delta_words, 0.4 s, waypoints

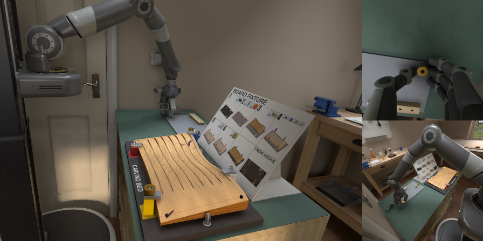R -42 375 1249, 0 100 0, -40 0 92, 25, tips 0 -26 176, 30 22 178, 0 23 178, -30 23 178. Base. Camera 407, 3 32 95, 100 -9 0

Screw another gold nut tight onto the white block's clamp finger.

R up 39 tipaway 0 close 16t500504499i500497500m500498499r500499500 B500500500
